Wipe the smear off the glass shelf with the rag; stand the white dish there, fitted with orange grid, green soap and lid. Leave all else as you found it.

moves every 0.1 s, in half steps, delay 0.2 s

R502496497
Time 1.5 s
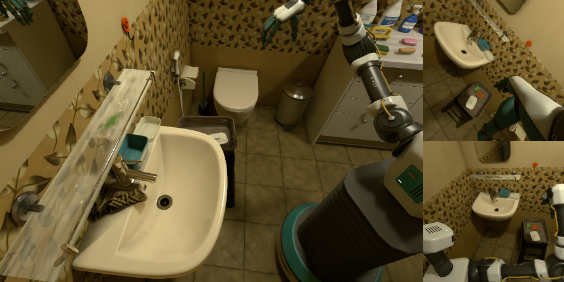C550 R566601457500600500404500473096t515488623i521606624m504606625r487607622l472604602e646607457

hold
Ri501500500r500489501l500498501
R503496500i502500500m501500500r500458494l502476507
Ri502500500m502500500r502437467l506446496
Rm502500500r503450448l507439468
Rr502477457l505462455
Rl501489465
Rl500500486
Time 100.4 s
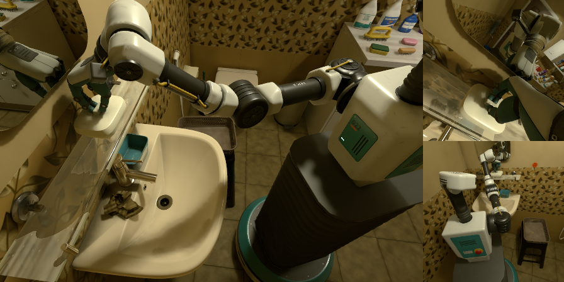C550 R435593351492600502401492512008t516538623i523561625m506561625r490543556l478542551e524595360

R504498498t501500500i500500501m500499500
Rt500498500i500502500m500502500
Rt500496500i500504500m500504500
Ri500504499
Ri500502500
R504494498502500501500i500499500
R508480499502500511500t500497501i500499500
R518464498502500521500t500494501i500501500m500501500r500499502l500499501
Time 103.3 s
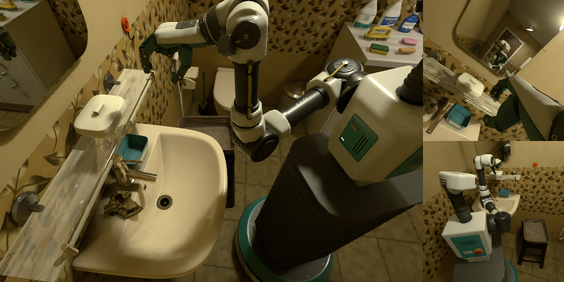C550 R473575362460592505409460511046t515516624i524578625m506578626r490540566l479539559e533615347

hold
hold
hold
hold
hold
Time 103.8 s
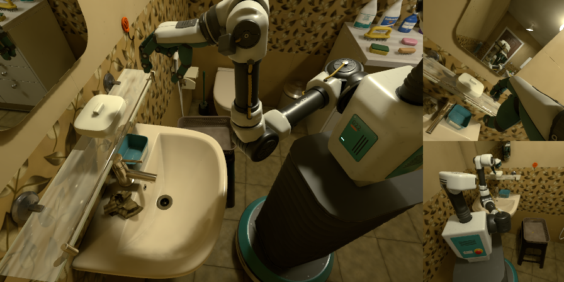C550 R473575362460592505409460511046t515516624i524578625m506578626r490540566l479539559e533614347

hold
hold
hold
hold
hold
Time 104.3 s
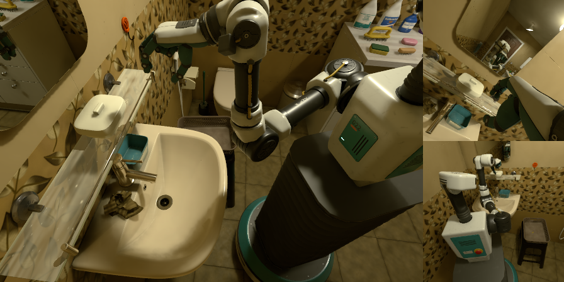C550 R473575362460592505409460511046t515516624i524578625m506578626r490540566l479539559e533614347

done
